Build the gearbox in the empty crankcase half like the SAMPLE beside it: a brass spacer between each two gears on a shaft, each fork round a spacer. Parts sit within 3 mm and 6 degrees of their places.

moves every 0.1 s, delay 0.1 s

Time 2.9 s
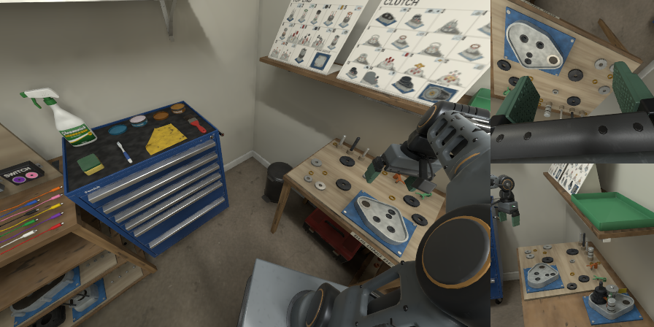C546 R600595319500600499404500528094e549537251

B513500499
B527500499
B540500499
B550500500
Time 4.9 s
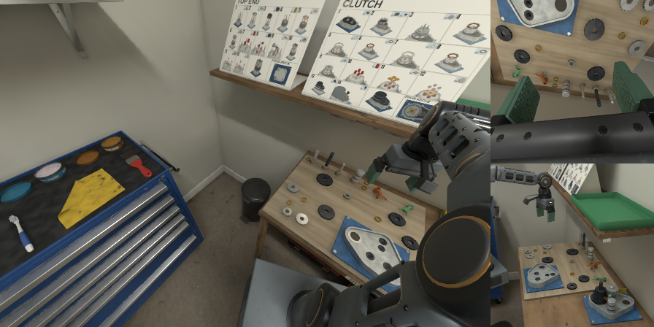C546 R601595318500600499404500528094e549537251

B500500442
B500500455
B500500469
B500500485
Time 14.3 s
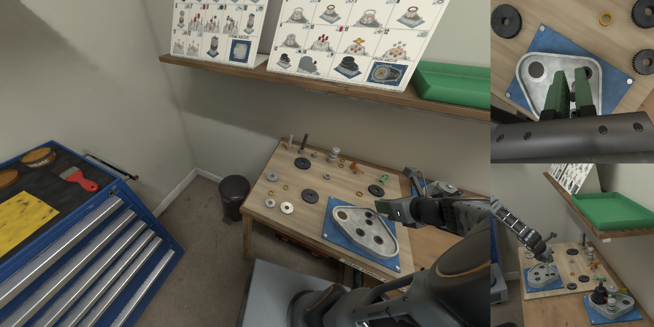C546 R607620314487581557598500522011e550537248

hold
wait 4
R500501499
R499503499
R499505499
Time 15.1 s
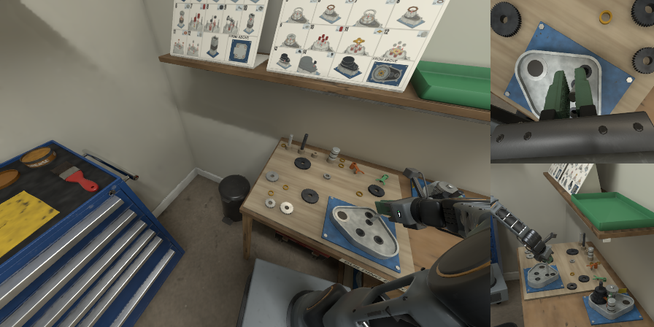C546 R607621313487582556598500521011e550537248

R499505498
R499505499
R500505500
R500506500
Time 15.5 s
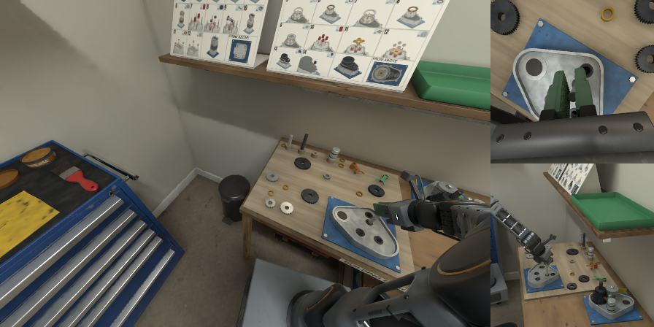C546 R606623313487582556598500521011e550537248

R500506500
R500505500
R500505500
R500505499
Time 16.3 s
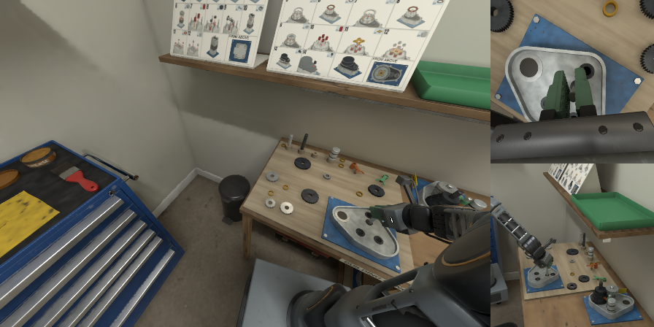C546 R606628313487582556598500522011e553537250

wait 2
R500501500500500500522
R500500500
R500499500
R500497501
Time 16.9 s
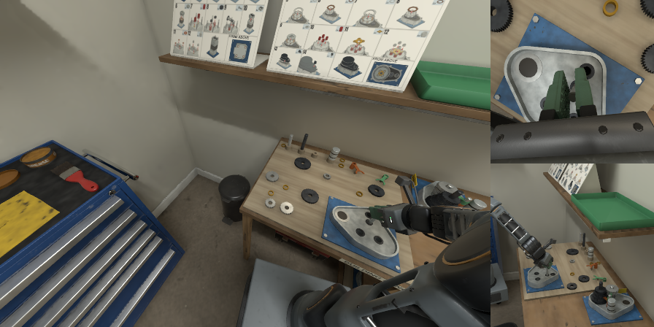C546 R606629313487582557598500521015e554537250

R498489504
R494481511
R487483526
R481489540500501500500
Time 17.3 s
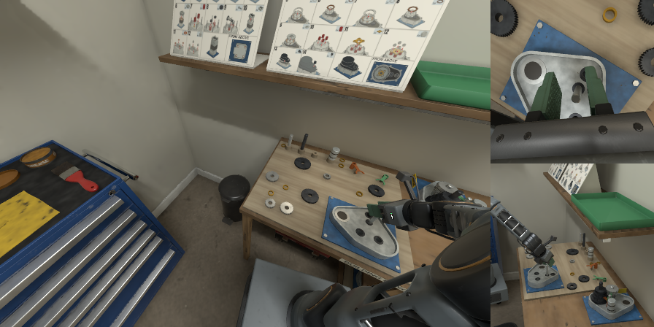C546 R605624315488582556598500521033e551537249

R478493547
R477493548
R478492548501501500500
R478492548
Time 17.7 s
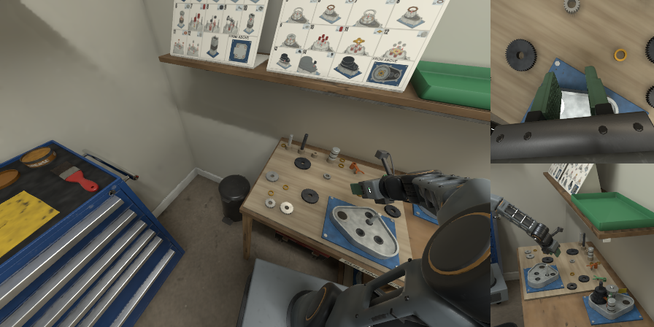C546 R596620335488582556598500521033e552537252

R477493547500501500500
R477493548500502501500
R477493548
R478494548501501500500
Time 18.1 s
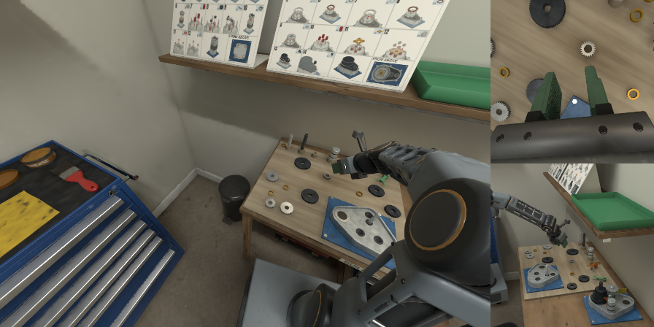C546 R587617356489582556598500518033e554539261

R478495548
R478494548500501500500
R478494548
R478495548501501500500
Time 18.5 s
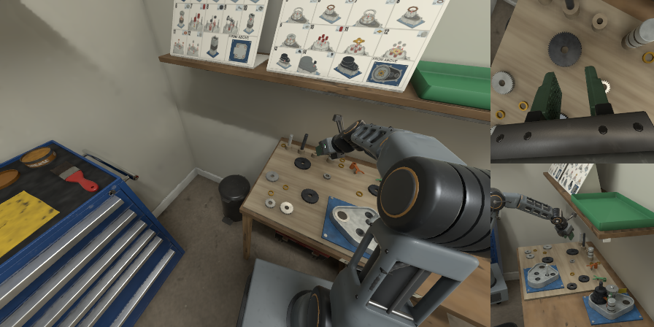C546 R577614377490582556599500517033e555543274

R477497548
R478500548500501500500
R478504548
R478507548500501500500
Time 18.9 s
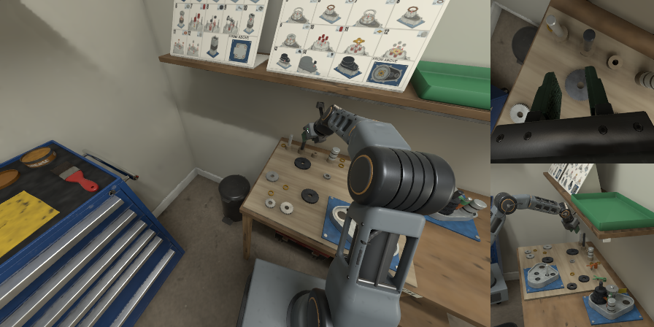C546 R567613399491582556599500516033e554551289

R481508543501502500500
R484509537
R488508527
R492506518
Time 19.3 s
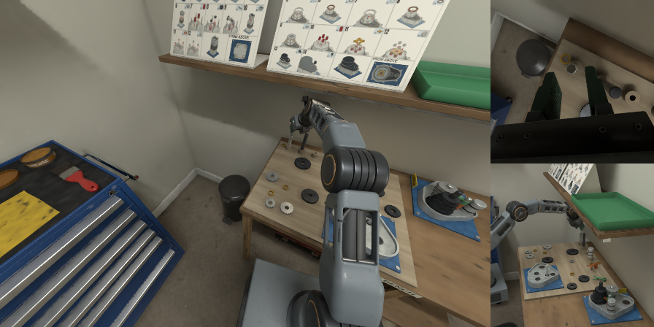C546 R559616417492582557599500514033e552566305

R497502509
hold
hold
hold
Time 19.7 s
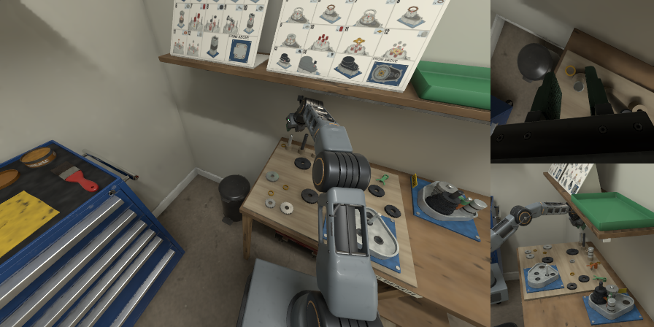C546 R557618422492582557599500514033e551572309

hold
hold
hold
R501500500
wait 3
R502511501
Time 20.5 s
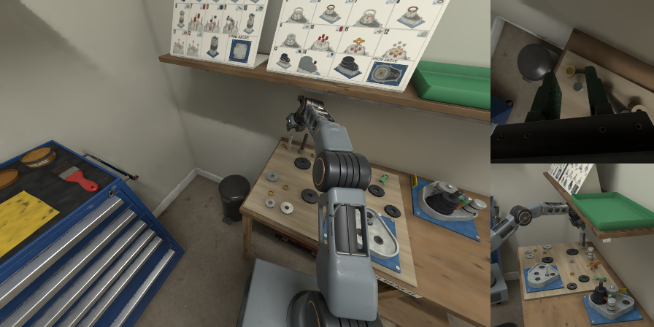C546 R557618422492582557599500514033e551572309

R503522502
R502523502
R501517500
R500509499
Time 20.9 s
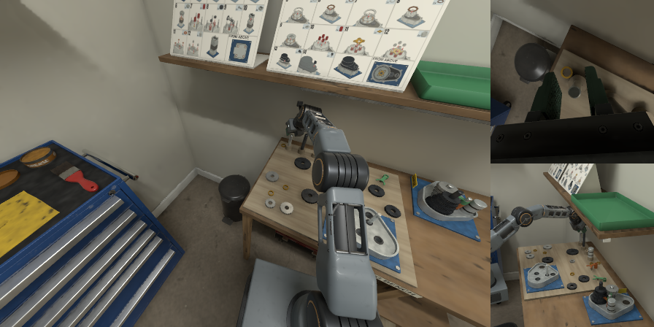C546 R558626423492582557599500514033e552574310

R500503500
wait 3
R500499500500500500467
hold
hold
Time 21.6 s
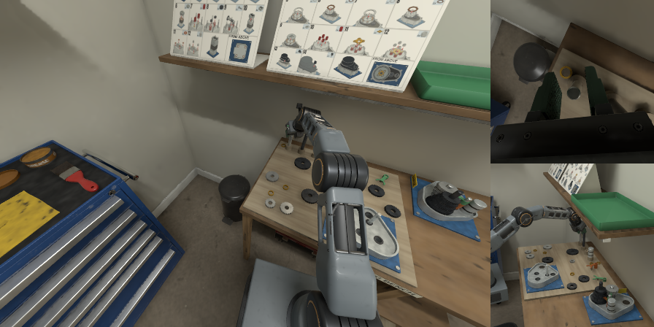C546 R558627423492582557599500514033e552574311

hold
hold
hold
hold
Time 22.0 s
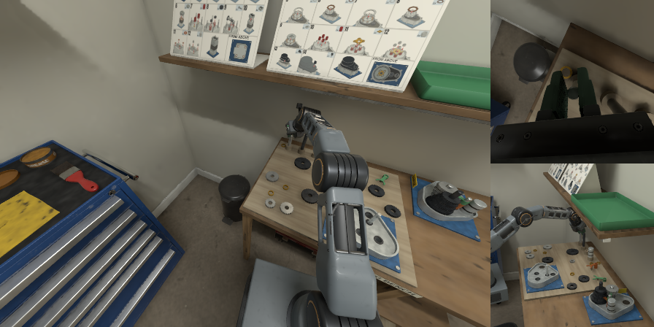C546 R558627423492582557599500514016e552574311

hold
R500493500
R500480500
R503472491
R508474476500499500500
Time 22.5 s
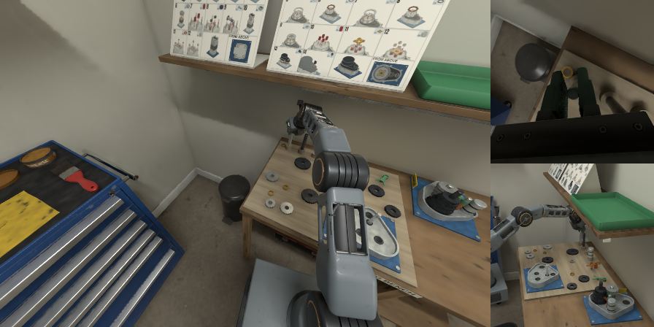C546 R558622422492582557599500514016e551573310

R512481462500498501500
R514490455500497501500
R515495452499496500500
R516496450499497499500
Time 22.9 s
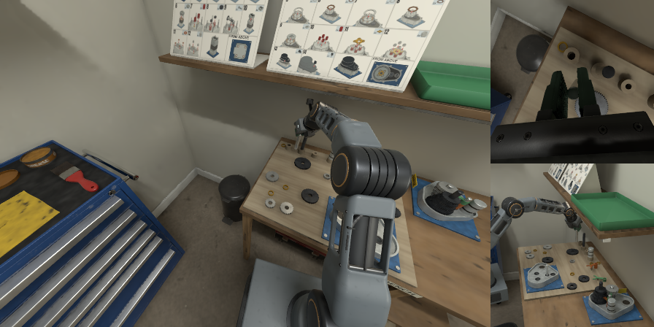C546 R563615406490581557599500517016e553558297

R516497450500497500500
R516497450500497500500
R516496450499497500500
R516495450499497500500
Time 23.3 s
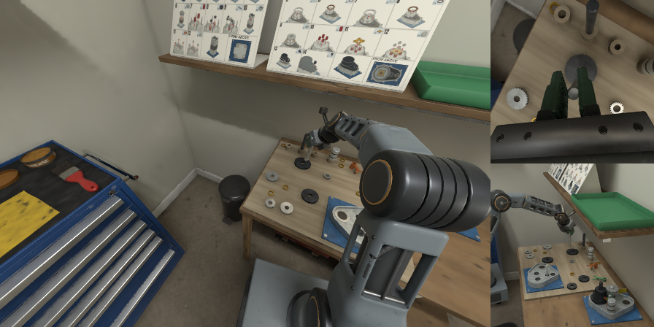C546 R570613383488581557598500521016e554546280

R516495451499496500500
R516496451500496500500
R515498451500497500500
R515500451499497500500
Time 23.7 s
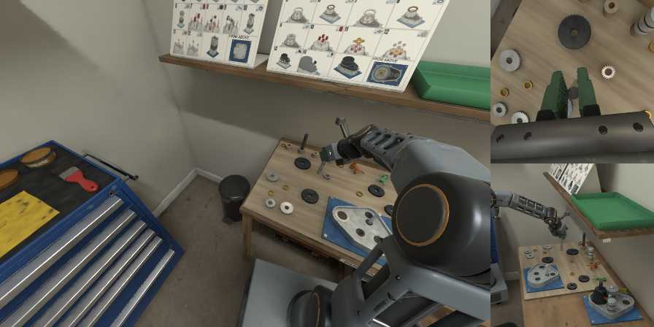C546 R576611361484581556596500527016e552539263

R516502450499497500500
R516504451500497499500
R516505451500497499500
R516506452499496500500
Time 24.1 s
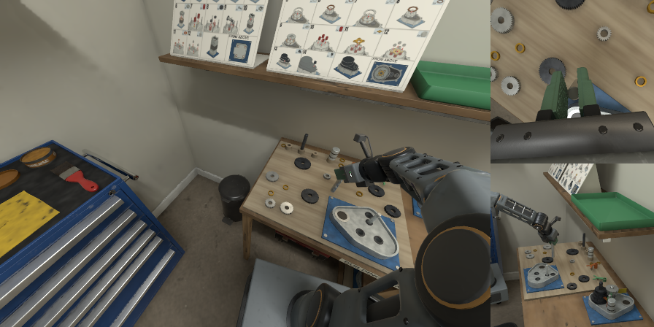C546 R583612339482581556595500531016e547537249

R516506451499496500500
R517506450499497500500
R516505453500497500500
R513505460500497500500
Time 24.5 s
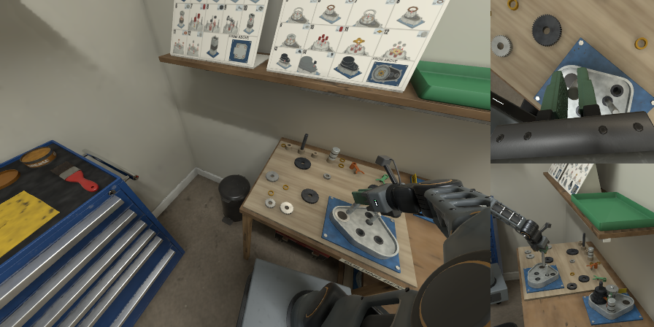C546 R589615317479581554594500535016e541537242

R511504468499498500500
R508502477
R505501487499499500500
hold
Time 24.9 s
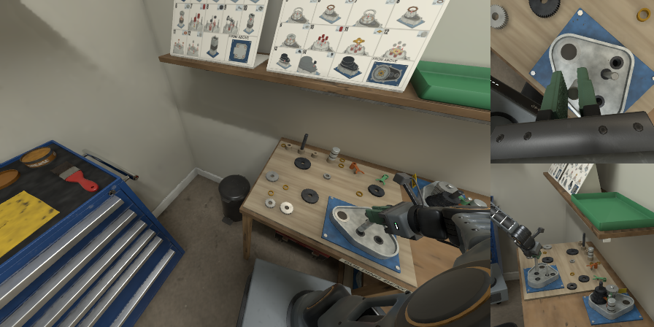C546 R593616304478581554593500538016e538537240

R501500499
hold
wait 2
R501501500
R501503500
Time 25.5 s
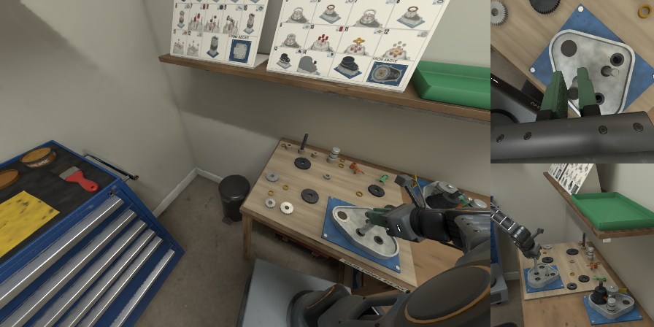C546 R593616304478582553592500538016e538537241

R501505500
R500505500
R500505500
R500505500
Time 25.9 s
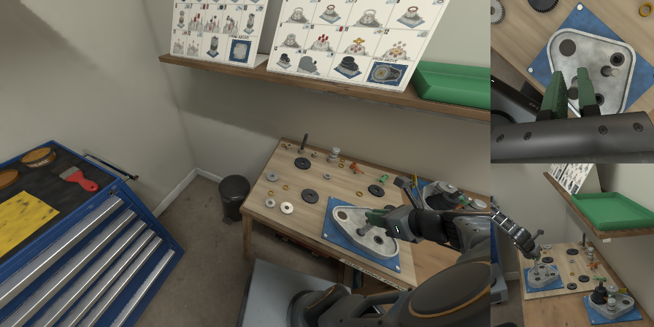C546 R594618304478582553592500538016e539537241

R500505500
R500505500
R500505500
R500505500
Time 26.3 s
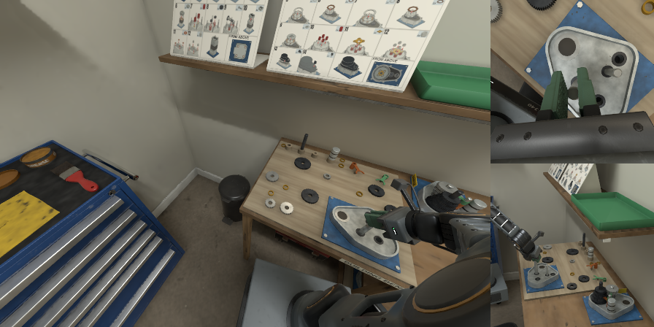C546 R594621304478582553592500538016e540537242

R500505500
R500505500
R500505500
R500504500
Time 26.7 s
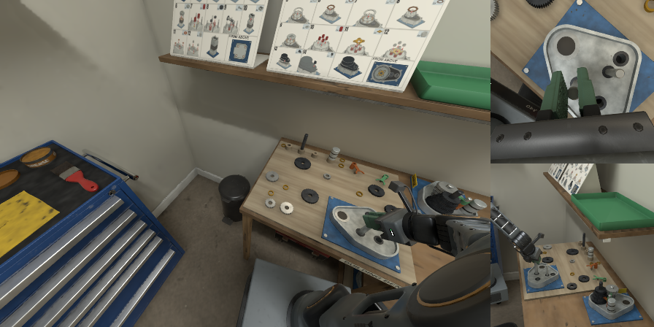C546 R594623304478582553592500538016e542536243

hold
hold
R500501500500500500529
hold
R500500500
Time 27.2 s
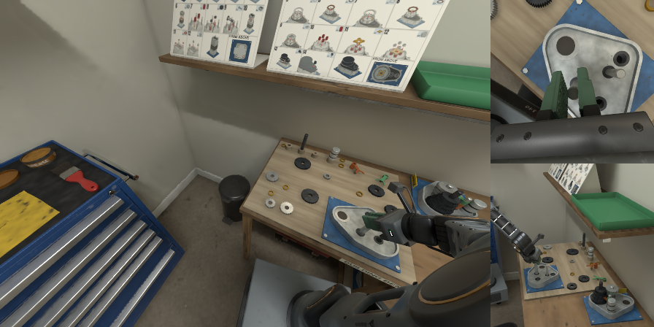C546 R594624304478581554592500538016e542536243

R500498501
R500490504
R499484510501499500500
R498489526502499501500
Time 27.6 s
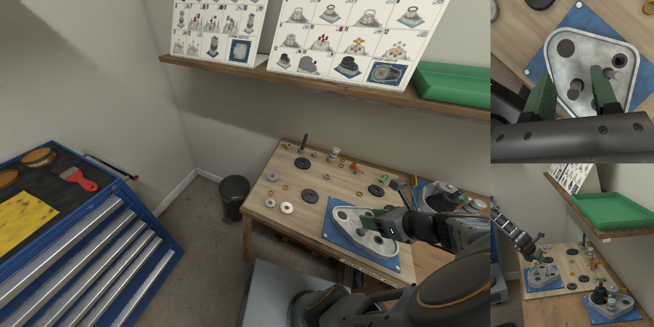C546 R594621305478581554592500538045e541537243

R498500542503499501500
R498508549503499501500
R498511549504498502500
R498513548504498502500
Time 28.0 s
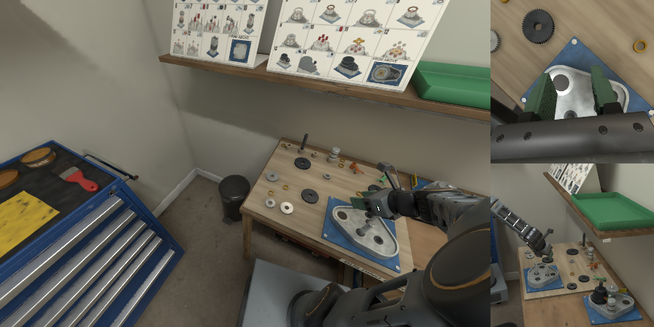C546 R593622323475579556592500540045e548537247

R498515549504499501500
R497515549504499501500
R498514548504499502500
R498514548504499502500
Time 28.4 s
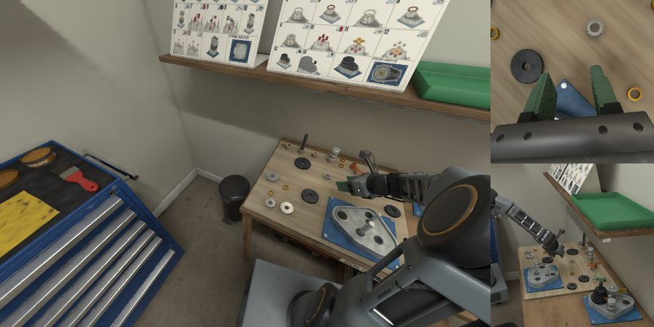C546 R592628345472575559590500543045e559540261

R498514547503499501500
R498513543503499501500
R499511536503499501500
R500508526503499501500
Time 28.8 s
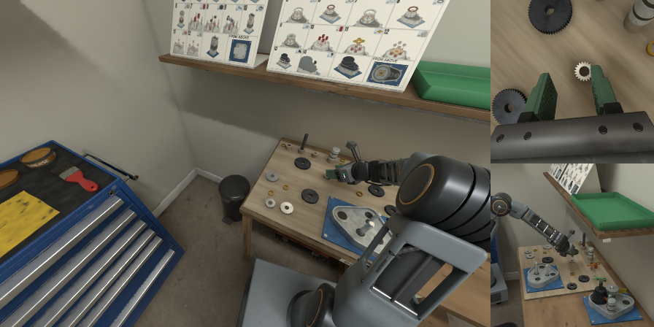C546 R591634364469572562590500544045e566546275

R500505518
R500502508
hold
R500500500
